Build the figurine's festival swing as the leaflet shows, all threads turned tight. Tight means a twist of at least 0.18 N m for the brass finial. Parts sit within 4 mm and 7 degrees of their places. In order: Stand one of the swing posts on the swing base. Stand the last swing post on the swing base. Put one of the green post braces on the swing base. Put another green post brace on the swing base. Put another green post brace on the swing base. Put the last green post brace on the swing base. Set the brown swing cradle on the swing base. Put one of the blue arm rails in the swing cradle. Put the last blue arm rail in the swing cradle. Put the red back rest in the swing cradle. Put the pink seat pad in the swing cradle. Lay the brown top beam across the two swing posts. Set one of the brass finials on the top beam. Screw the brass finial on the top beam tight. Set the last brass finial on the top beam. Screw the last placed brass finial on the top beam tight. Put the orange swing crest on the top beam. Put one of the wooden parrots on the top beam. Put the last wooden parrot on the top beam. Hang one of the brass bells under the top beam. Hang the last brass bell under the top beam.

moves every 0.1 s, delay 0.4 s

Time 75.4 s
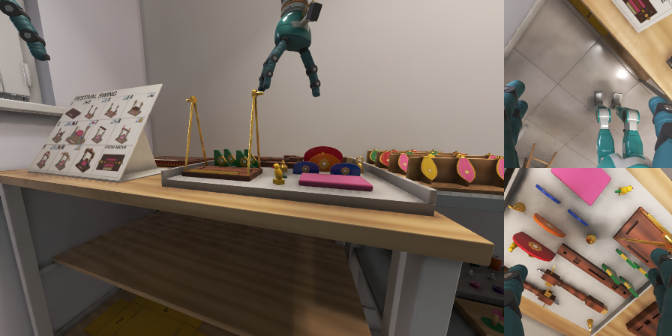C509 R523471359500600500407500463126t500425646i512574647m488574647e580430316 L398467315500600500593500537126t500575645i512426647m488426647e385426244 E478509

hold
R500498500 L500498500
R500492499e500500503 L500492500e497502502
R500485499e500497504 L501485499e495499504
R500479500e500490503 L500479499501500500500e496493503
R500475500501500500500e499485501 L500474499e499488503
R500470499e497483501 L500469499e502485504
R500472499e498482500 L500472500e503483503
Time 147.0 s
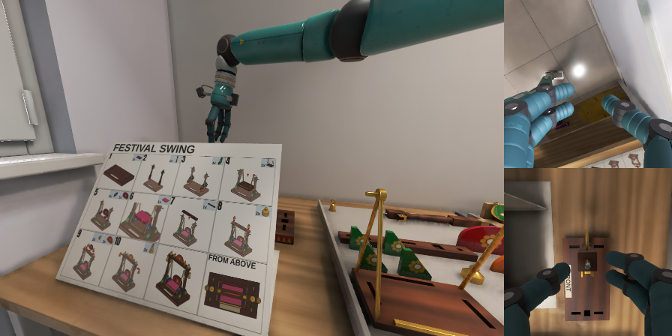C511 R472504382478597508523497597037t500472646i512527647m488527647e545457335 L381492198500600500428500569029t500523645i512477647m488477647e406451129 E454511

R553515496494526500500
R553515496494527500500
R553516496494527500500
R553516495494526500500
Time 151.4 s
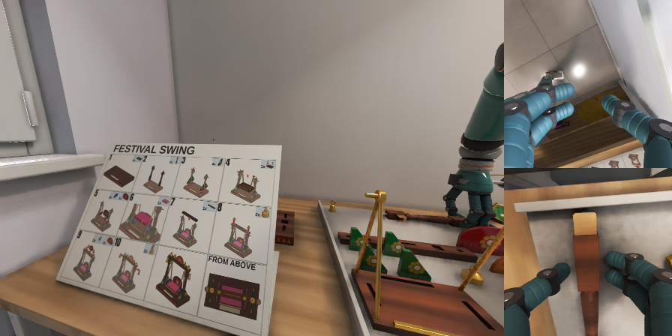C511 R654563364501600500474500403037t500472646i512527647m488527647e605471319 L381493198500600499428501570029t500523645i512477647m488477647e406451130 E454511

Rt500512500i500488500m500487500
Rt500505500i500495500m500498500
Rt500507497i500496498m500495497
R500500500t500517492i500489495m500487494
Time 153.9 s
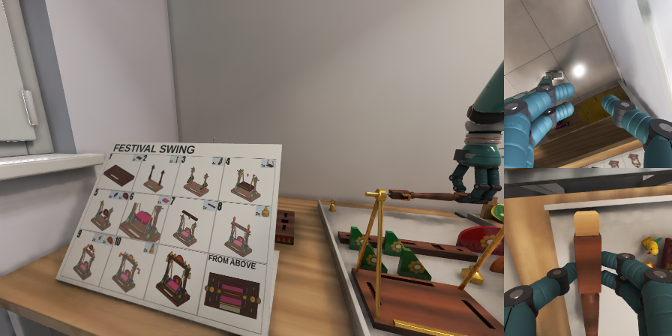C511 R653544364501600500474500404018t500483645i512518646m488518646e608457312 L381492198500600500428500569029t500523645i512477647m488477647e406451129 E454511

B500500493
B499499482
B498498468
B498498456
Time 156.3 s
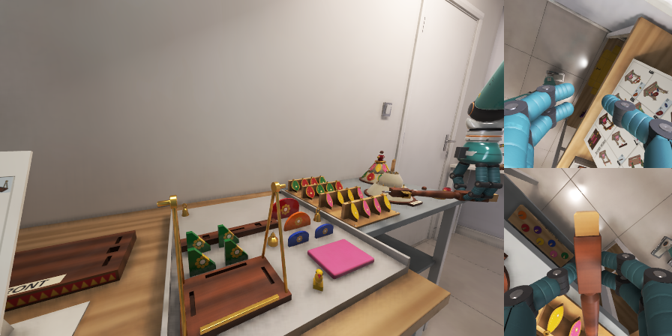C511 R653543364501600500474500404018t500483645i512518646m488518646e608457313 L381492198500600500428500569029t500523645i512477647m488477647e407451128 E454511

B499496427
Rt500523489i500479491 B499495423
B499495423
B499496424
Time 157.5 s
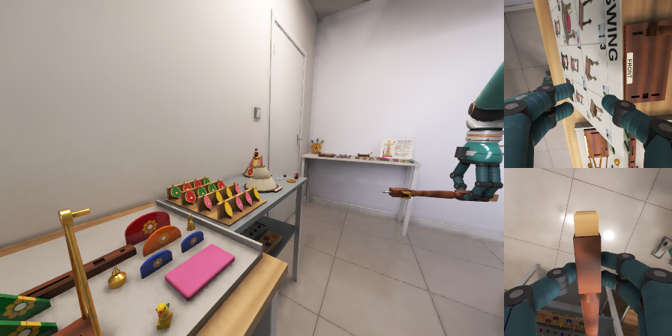C511 R653543364500600500474500404018t500483645i512518646m488518646e606457313 L381492198500600500428500569029t500523645i512477647m488477647e407451127 E454511

hold
hold
hold
hold
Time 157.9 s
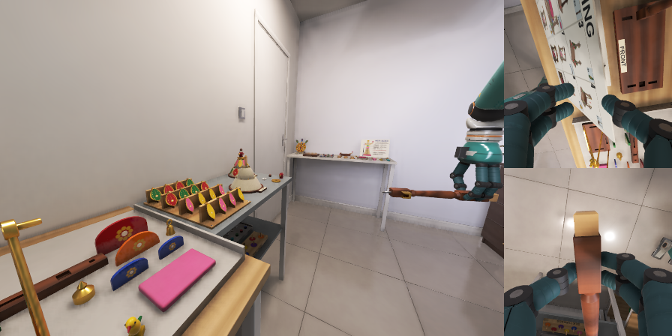C511 R653543364500600500474500404018t500483645i512518646m488518646e608457312 L381492198500600500428500569029t500523645i512477647m488477647e406451129 E454511

hold
hold
E506500
E526500
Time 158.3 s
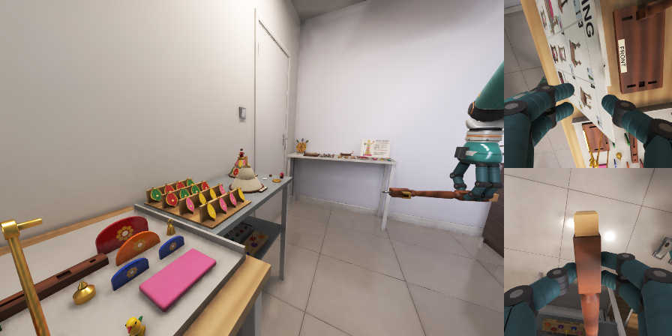C511 R653543364501600500474500404018t500483645i512518646m488518646e608457312 L381492198500600500428500570029t500523645i512477647m488477647e406451129 E454511

E556500
E590500
E619500
E638500
E645500
E638500
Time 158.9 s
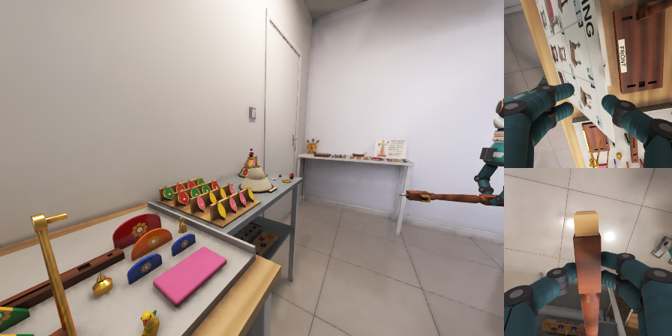C511 R665543350501600500465500406018t500483645i512518646m488518646e616457302 L379492208500600500435500576029t500523645i512477647m488477647e397451138 E459511

E618500
E588500
E552500
hold
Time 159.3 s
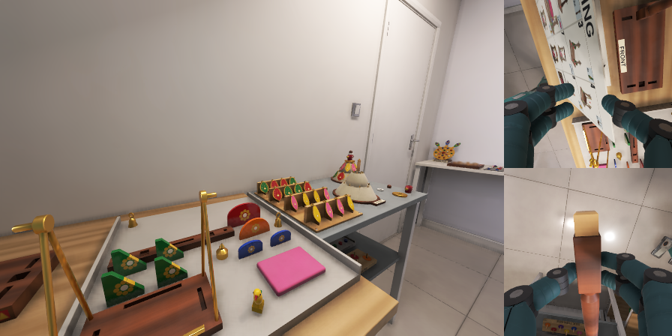C511 R705543246500600500422500438018t500483645i512518646m488518646e637457230 L387492272500600500483500599029t500523645i512477647m488477647e366451202 E490511

hold
hold
hold
hold
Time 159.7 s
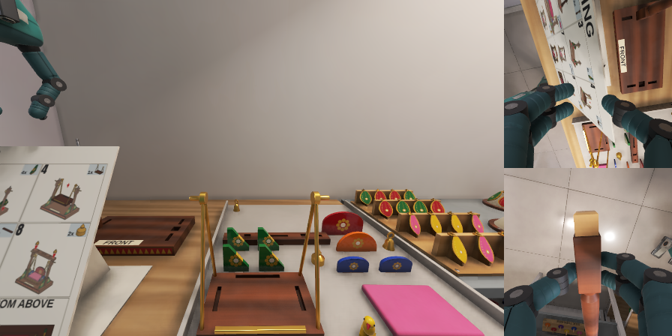C511 R694543158500600500403500476018t500483645i512518646m488518646e626457172 L416492315500600500526500597029t500523645i512477647m488477647e368451260 E515511

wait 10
R500500499
hold
R499500499
hold
hold
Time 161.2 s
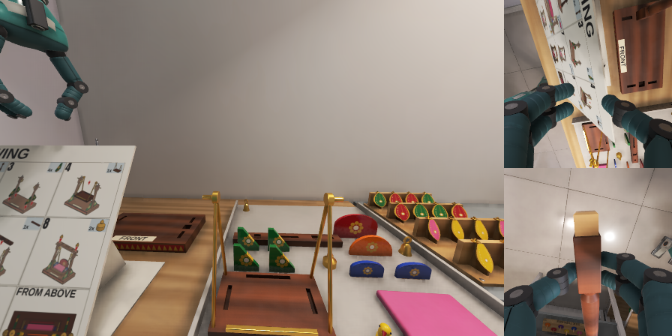C511 R691543152500600500402500479018t500483645i512518646m488518646e624457168 L418492317500600500529500596029t500523645i512477647m488477647e369451264 E517511

R500500500e502499503
Re502499504
hold
hold
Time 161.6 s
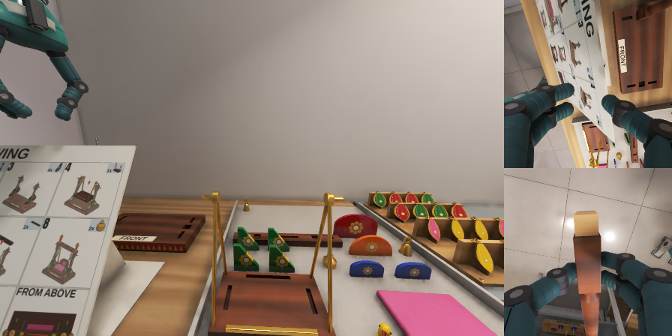C511 R691543151500600500402500479018t500483645i512518646m488518646e624457168 L418492317500600500529500596029t500523645i512477647m488477647e369451264 E517511

R499500499
hold
R500499499500501500500
hold
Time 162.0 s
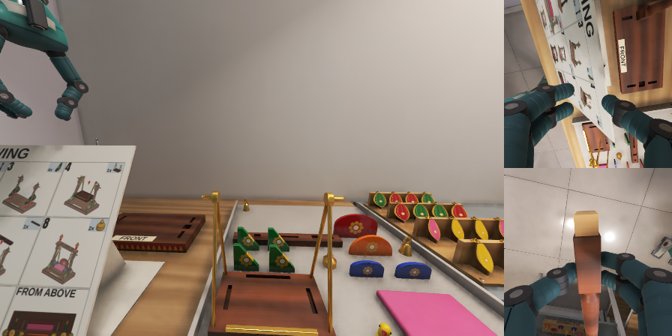C511 R691543152500600499402500479018t500483645i512518646m488518646e624456169 L418492317500600500529500596029t500523645i512477647m488477647e369451264 E517511

R500499499
Re501500503
R498499501 L502500500500501500500t500505501i500496500m500496500
R492499508e497487504 L511499498500506500500
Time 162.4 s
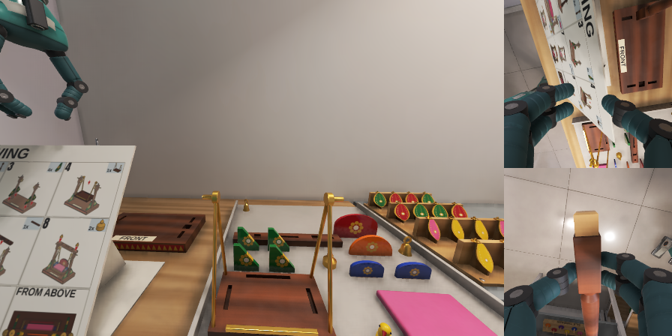C511 R691543152500600499402500480018t500483645i512518646m488518646e624456169 L418492317500600500529500596029t500523645i512477647m488477647e369451264 E517511

R485497517e496476519 L523497496500513500500t500504500
R475496525 L538498493500521500500i500498500
R463497537 L549498491500526500500
R455497546 L555496491500529500500
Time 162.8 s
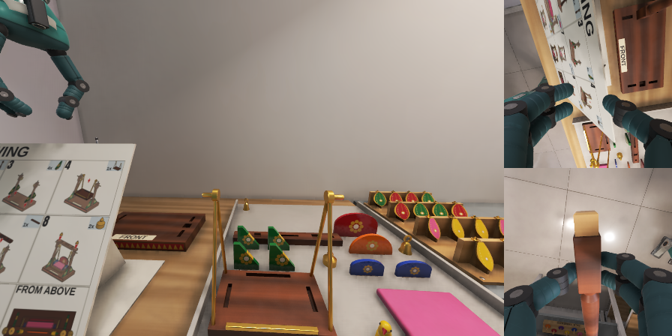C511 R691542152500600499402500479018t500483645i512518646m488518646e624455170 L419492317500600500530500595033t500526645i512476647m488475647e369451264 E517511

R457495543 L556496491499531500500
R459495538501500501500 L557497489499531499500e536499535
R460495538502500501500e479473524 L557496489500531499500e539497532
R460496538504500502500 L557496489500531499500
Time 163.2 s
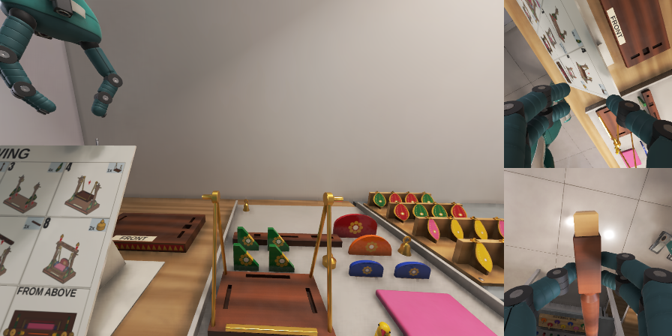C511 R679542164501600499402500479018t500483645i512518646m488518646e621444179 L436491314499600500559500581038t500528645i512473647m488473647e374452273 E517511

R460497539506500503500 L557497490500531499500
R461497539510499504500 L557496490500531499500e549491522
R461498538512498504500 L557495490500531500500e551488517
R460499537515498505500 L557495489500531500500e553490514
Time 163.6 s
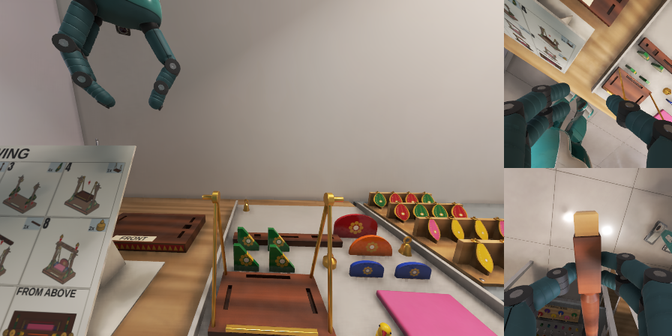C511 R662540181501600500402501479018t500483645i512518646m488518646e612429191 L461489309499600500589500546038t500528645i512473647m488473647e389451288 E517511

R460500538516498506500 L557497489500531499500e552489510
R461501538517498506500 L557497490500531499500e553490506
R461500538517498506500 L557496490500531499500
R461500538517498506500 L557495490500531499500
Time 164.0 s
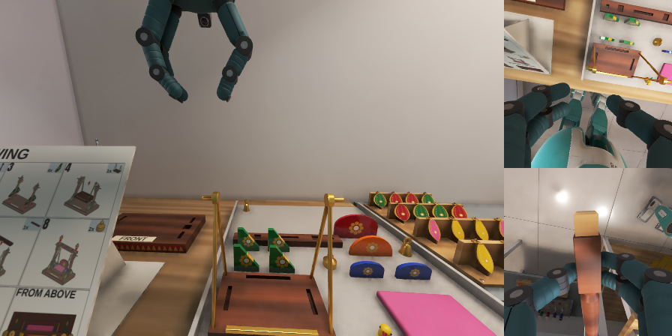C511 R645539198496599515403499477018t500483645i512518646m488518646e605422191 L486488305499600500600501501038t500528645i512473647m488473647e411449299 E517511

R461501537517498505500 L557496490500531499500e554491493
R460500538517498505500 L557496490500531499500e554489488
R460500538517498506500 L556495489501530499500e554495485
R461501538516498506500 L553497490500529499500e553501483
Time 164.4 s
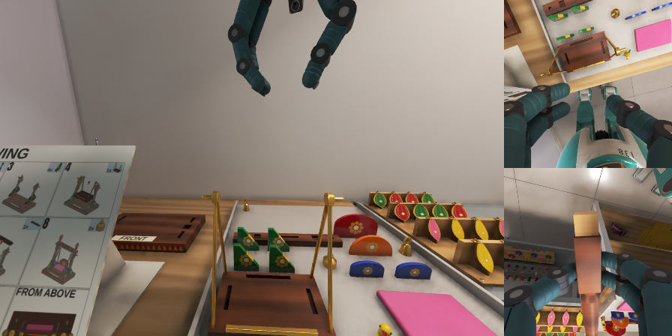C511 R628539215487592538403497474018t500483645i512518646m488518646e603420181 L510486300499600500590500456038t500528645i512473647m488473647e435445302 E517511

R461501538516498505500 L549496491500527499500
R460501538517498505500 L537498494500520499500
R460501538517498506500 L524499496501513499500
R461500538516498505500 L510499499501507499500
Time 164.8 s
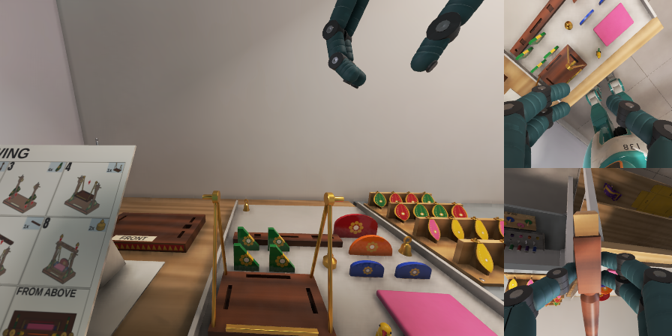C511 R610539232479578559404496471018t500483645i512518646m488518646e606425170 L534484296499600500562500421038t500528645i512473647m488473647e459443298 E517511

R462500537515498504500
R462500537516498504500 L499500501
R462501538516498505500
R462502538516499505500
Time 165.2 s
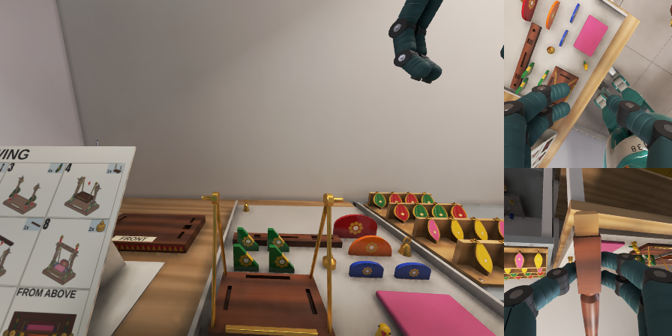C511 R593540248472560575405496468018t500483645i512518646m488518646e616442162 L548484293500600500539500408038t500528645i512473647m488473647e475444290 E517511

R462502539517499504500
R461501539517499504500
R460501539517498505500 L500500500
R462501537516498505500
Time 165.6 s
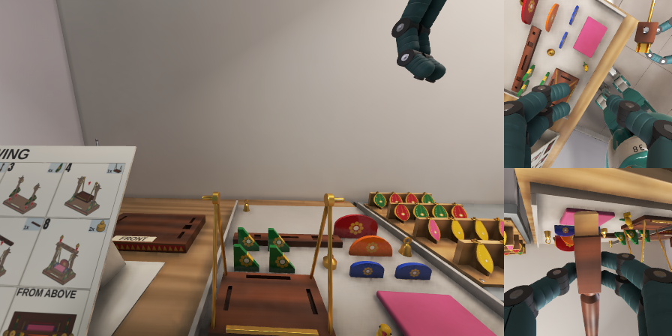C511 R577540265466539585407497464018t500483645i512518646m488518646e626459174 L548484293500600500538500407038t500528645i512473647m488473647e476444290 E517511

R465501534514498505500
R472500526511499504500
R481500517507500502500
R491500508504500501500
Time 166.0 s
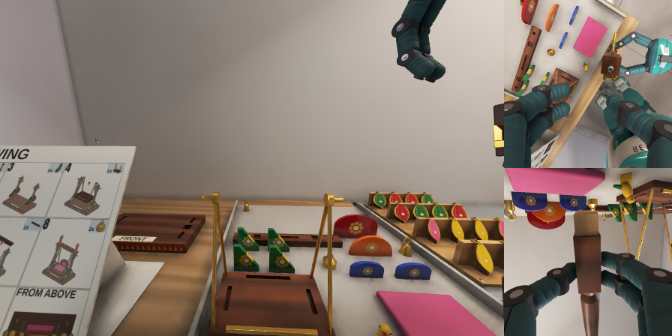C511 R560540282462514591408500461018t500483645i512518646m488518646e630480197 L548484293500600500538500407038t500528645i512473647m488473647e476444290 E517511

hold
R500500500
hold
L500501500
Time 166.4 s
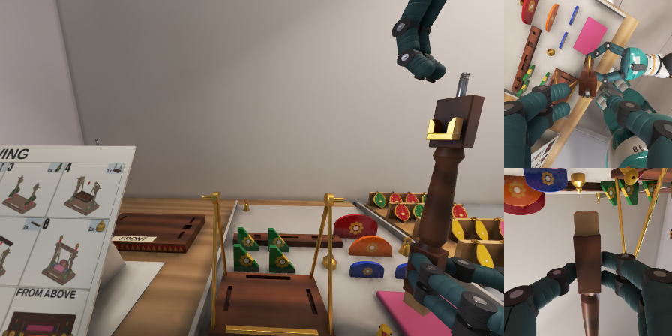C511 R550540292460500592408501460018t500483645i512518646m488518646e626495211 L548484293500600500538500407038t500528645i512473647m488473647e476444290 E517511

L500509500
L499518500499501500500
L499523500
L500524500
L500519500
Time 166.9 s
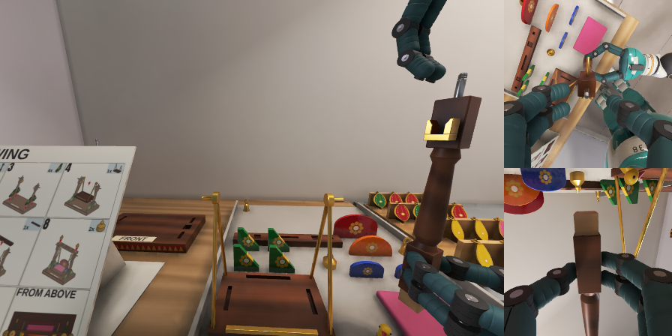C511 R550540292460499592408501460018t500483645i512518646m488518646e626496212 L549484293500600500538500407038t500528645i512473647m488473647e476444290 E517511

L500514500
L500507500
hold
hold
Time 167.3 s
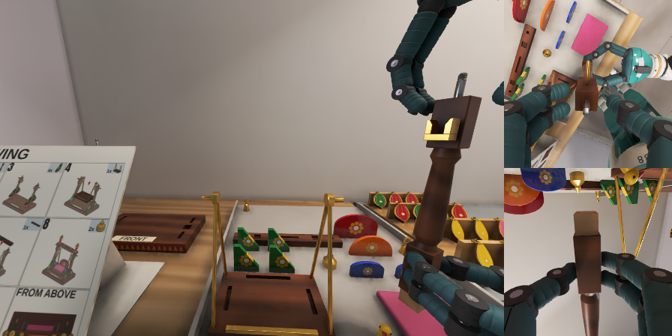C511 R550540292460499592408501460018t500483645i512518646m488518646e626496211 L548494293500600499537499407038t500528645i512473647m488473647e475448292 E517511

Lt500493500i500508500m500508500
Lt500488500i500512500m500512500
Lt500488500i500512500m500512500
Lt500497500i500502500m500502500
Lt500492496i500507497m500507497
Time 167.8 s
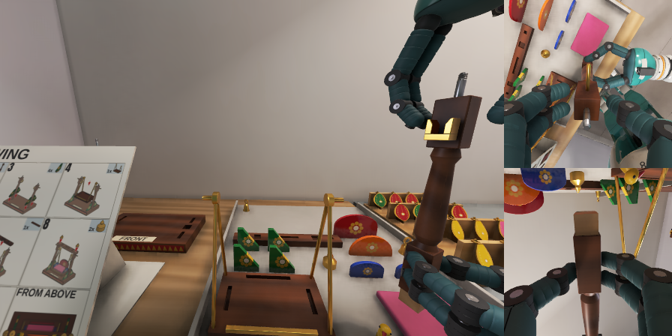C511 R550540292460499592408501460018t500483645i512518646m488518646e626496212 L548496293500600499537499407038t500528645i512473647m488473647e474450293 E517511

Lt500482492i500514494m500514494
Lt500475487i500520491m500520491
Lt500476488
Lt500476488i500520492m500520492
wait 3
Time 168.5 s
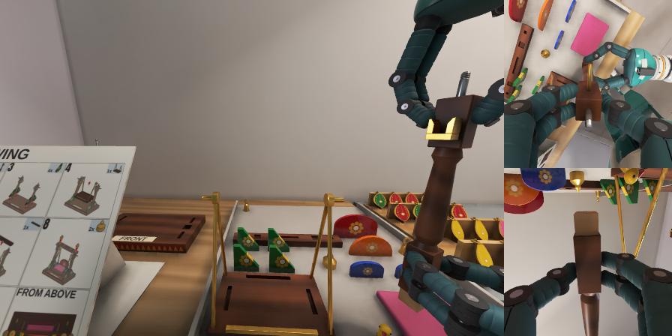C511 R550540292460499592408501460018t500483645i512518646m488518646e626496212 L548496293500600499537499407018t500518644i512483646m488483646e474450293 E517511

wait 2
Rt500513495i500488495m500487495
Rt500501500i500499500m500499500
Rt500499500i500501500m500501500
Rt500498500i500503500m500503500
Rt500497500i500503500m500503500
Rt500493500i500507500m500507500
Rt500489500i500509500m500509500
hold
Rt500495500
hold
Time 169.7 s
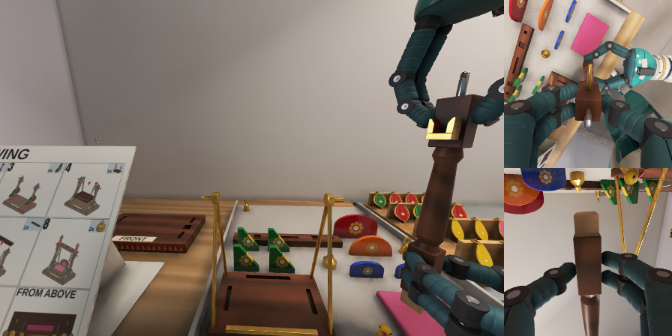C511 R550540292460499592408501460025t500479645i512521646m488521647e626496211 L548496293500600499537499407018t500518644i512483646m488483646e474450293 E517511

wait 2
R502500496
R505500487
R512498477
R521492471
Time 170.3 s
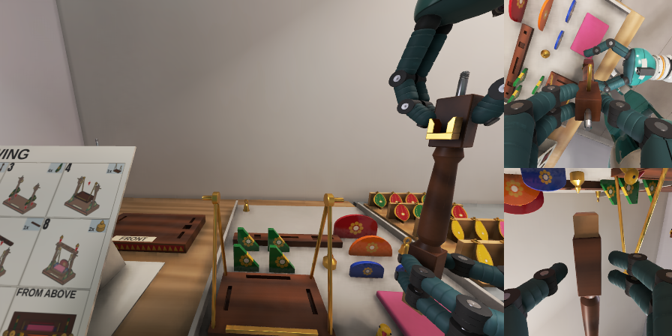C511 R550540292460499592408501460043t500469645i512530646m488529647e626496212 L548496293500600499537499407018t500518644i512483646m488483646e474450293 E517511

R529483472t500505500i500495500m500495500
R535472478
R539465482t500505500m500495500 L498500504
R541463484t500502500i500499500m500498500 L493500513500501500500
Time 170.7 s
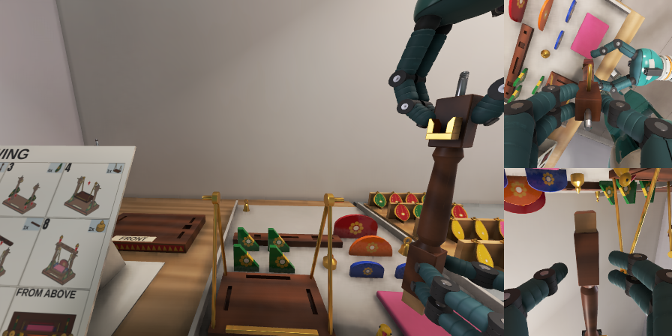C511 R552540287460499592408501460043t500469645i512530646m488530647e628494207 L548496293500600499537499407018t500518644i512483646m488483646e474450293 E517511

R541463485t500509497i500493498m500493498 L488500525500503500500
R541462485t500502500i500499500m500498500 L482500538500504500500
R541462485t500508498i500494499m500494498 L478500546500505500500
R541463484t500497502i500501501m500502501 L476500550500505500500
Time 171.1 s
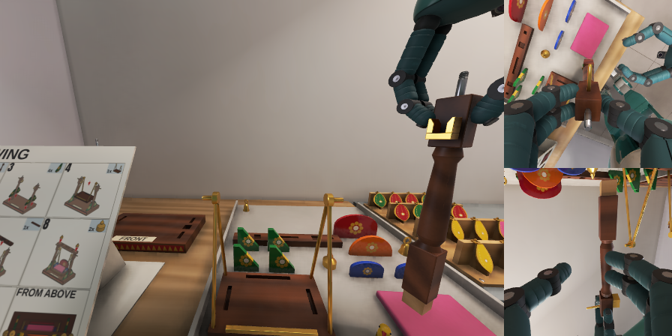C511 R566529276460499592408501460034t500474645i512525646m488525647e631477190 L548496294500600499537499407018t500518644i512483646m488483646e474450294 E517511

R541463484t500497501 L476499551500506500500
R541462484 L476499552501506500500
R541463485499500500500 L476500552501506500500
R539466486496500499500 L476500552501505500500
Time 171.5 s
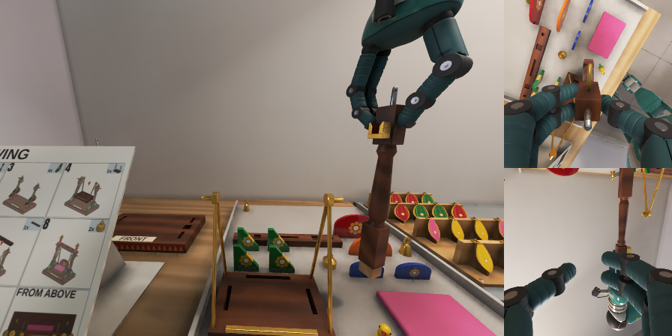C511 R584513270460500592408501460025t500479644i512522646m488521646e625456172 L541496308500600499532499405018t500518644i512483646m488483646e468452297 E517511

R533470487491500497500 L474500549500506500500
R525477490485501494500 L468500545501506500500
R517486494480501491500 L461500538501506500500
R509492497477500490500 L452501529501506500500
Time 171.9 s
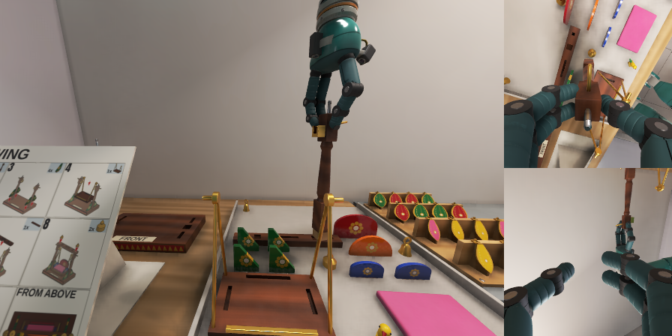C511 R601497263460501592408502460029t500477645i512523646m488523647e615442159 L531496331500600499524499403018t500518644i512483646m488483646e465454299 E517511

R505496499476500490500e478472510 L447502520500506500500
R501499501475500490500e481477512 L444503512500506500500
R500501501475500490500e486483511 L444502507500506500500
R499502501476500490500e492490510 L443502505500506500500
